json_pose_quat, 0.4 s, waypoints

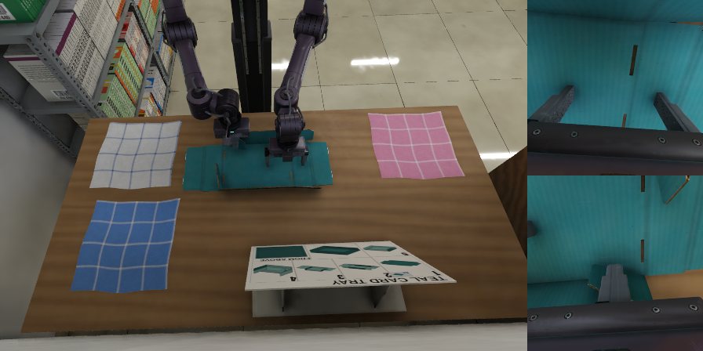R 397 -77 43, 0 0 -100, -2 -100 0, 0. L 463 95 15, 0 0 -100, 2 100 0, 110. Base. Camera 964 12 871, -47 0 -88, 5 100 -2
{"right": {"position": [0.397, -0.077, 0.043], "rotation": [0.002, 1.000, -0.008, -0.002], "gripper": 0.000}, "left": {"position": [0.463, 0.095, 0.015], "rotation": [0.001, 0.009, 1.000, 0.000], "gripper": 0.110}, "base": [0.000, 0.000, 0.000]}

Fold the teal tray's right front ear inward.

{"right": {"position": [0.416, -0.135, 0.044], "rotation": [0.003, 1.000, -0.012, -0.005]}, "left": {"position": [0.461, 0.095, 0.004], "rotation": [-0.001, 0.000, 1.000, 0.000]}, "base": [-0.001, 0.000, 0.000]}
